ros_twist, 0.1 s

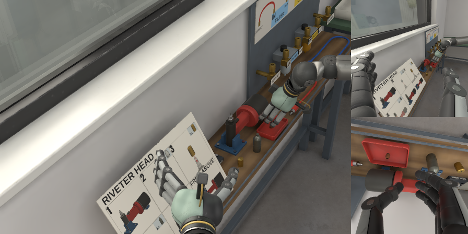R 483 -320 121, 46 -9 -88, 0 100 -10, 22, tips 0 -21 145, 23 20 147, 0 19 147, -23 19 147. L 464 334 484, 41 -91 -7, -90 -39 -21, 126, tips 0 76 145, 23 -74 147, 0 -74 147, -23 -74 147. Base. Camera 190 906 1127, 37 -69 -62, -91 -42 -8

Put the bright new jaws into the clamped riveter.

right_twist: {linear: {x: 0.046, y: 0.237, z: 0.004}, angular: {x: -0.30, y: 0.15, z: 0.62}}
right_gripper: {position: 0.023}
right_thumb: {thumb_x: 0.000, thumb_y: 0.000, thumb_z: 0.000}
right_index: {index_x: 0.000, index_y: 0.000, index_z: 0.000}
right_middle: {middle_x: 0.000, middle_y: 0.000, middle_z: 0.000}
right_ring: {ring_x: 0.000, ring_y: 0.000, ring_z: 0.000}
left_twist: {linear: {x: 0.000, y: 0.000, z: 0.000}, angular: {x: 0.00, y: 0.00, z: 0.00}}
left_gripper: {position: 0.126}
left_thumb: {thumb_x: 0.000, thumb_y: 0.000, thumb_z: 0.000}
left_index: {index_x: 0.000, index_y: 0.000, index_z: 0.000}
left_middle: {middle_x: 0.000, middle_y: 0.000, middle_z: 0.000}
left_ring: {ring_x: 0.000, ring_y: 0.000, ring_z: 0.000}
cmd_vel: {linear: {x: 0.000, y: 0.000}, angular: {z: 0.00}}
